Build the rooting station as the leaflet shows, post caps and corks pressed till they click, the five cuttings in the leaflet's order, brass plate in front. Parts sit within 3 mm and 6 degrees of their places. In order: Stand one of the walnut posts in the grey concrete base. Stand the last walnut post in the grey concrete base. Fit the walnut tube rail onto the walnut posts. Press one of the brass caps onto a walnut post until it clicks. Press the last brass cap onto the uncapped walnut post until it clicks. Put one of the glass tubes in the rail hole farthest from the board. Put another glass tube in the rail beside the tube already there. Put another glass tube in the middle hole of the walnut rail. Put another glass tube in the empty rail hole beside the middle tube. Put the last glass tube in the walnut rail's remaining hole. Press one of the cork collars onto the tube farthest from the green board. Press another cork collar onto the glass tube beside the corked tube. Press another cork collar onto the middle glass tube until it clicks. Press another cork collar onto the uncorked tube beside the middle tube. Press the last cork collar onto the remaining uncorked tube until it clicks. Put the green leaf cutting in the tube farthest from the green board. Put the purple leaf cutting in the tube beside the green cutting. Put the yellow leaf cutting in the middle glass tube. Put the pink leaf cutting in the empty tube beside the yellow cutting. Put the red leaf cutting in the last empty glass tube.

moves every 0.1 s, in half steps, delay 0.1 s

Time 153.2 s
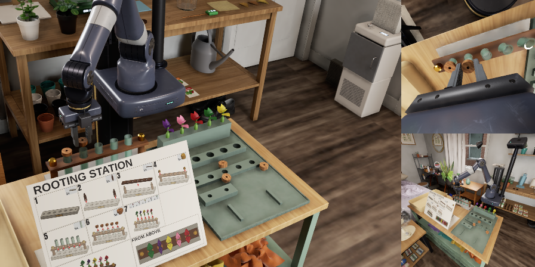C535 R431721539499600503584499554028e447619606

hold
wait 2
R502500502
hold
hold
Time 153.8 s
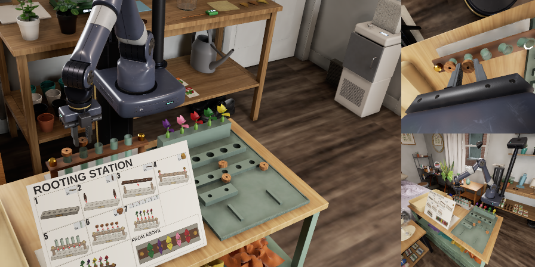C535 R432721539499600503584500554028e447618606

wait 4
R500502502
R500506502
R500508500
R500508500
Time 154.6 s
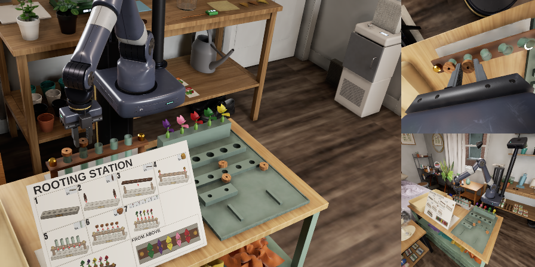C535 R432722539499600503584500554028e447619606

R498508500498500500500
R498510502
R500510502
R500510502
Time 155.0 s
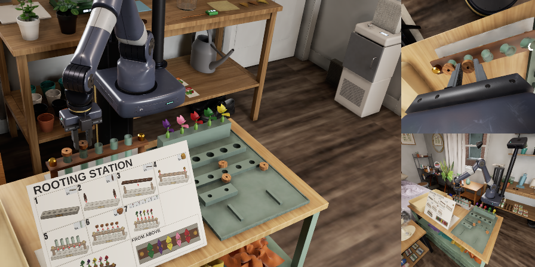C535 R432724539498600502584500554028e447619605

R500508502
R500508500
R500508500
R500510502
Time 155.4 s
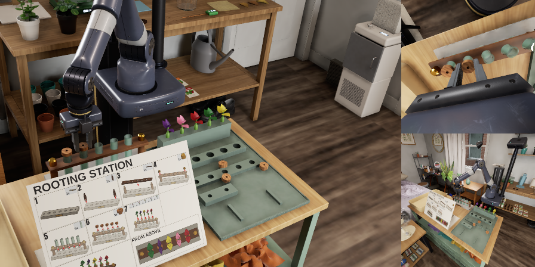C535 R432726539498600502584500554028e447620604

R500506502
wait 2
R500500500500500500500
hold
R500500502
hold
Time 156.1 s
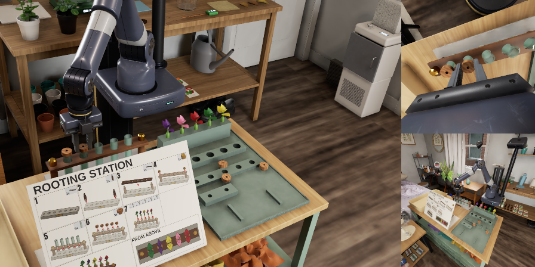C535 R432727539499600502584500554028e447620604

R500500500
hold
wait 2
R500500502500500500515
R500500502500500500514
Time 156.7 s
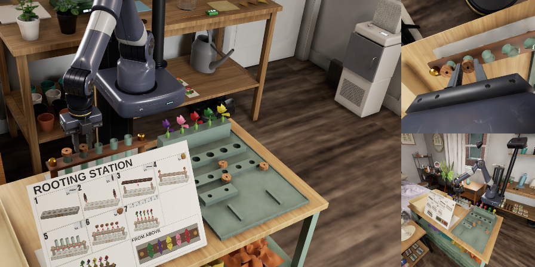C535 R432727538499600502584500554028e447620604

hold
hold
R500494500
R498482502
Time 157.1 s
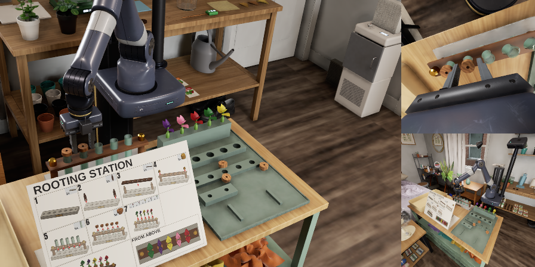C535 R432727539499600502584500554042e447620604

R499464504
R503440504
R511422504
R525420506
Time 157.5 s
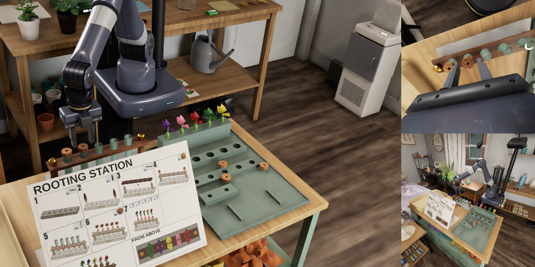C535 R432722539499600502584500554042e448618608

R539430506
R558446509
R575462513
R591480515
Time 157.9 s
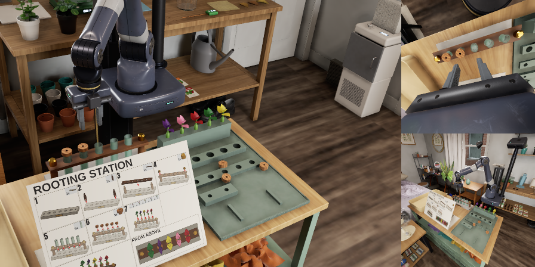C535 R440705540498600502584500554042e452613615

R604496517
R608510518500500498500
R608518520
R606526518
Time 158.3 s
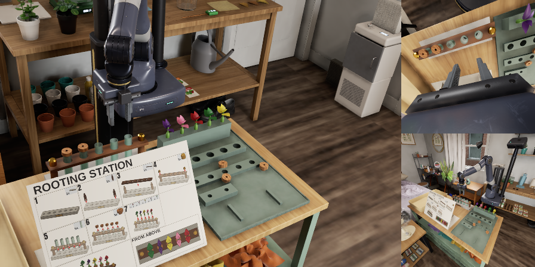C535 R461703544498600502584501554042e460611619

R604530517
R606530518
R606530518
R604530519
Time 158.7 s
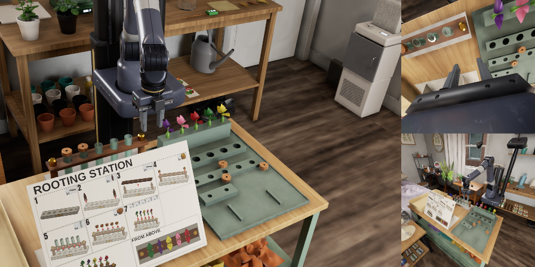C535 R485709547498600501584500554042e468612618

R604530519
R606530518498500498500
R606530518
R604530519
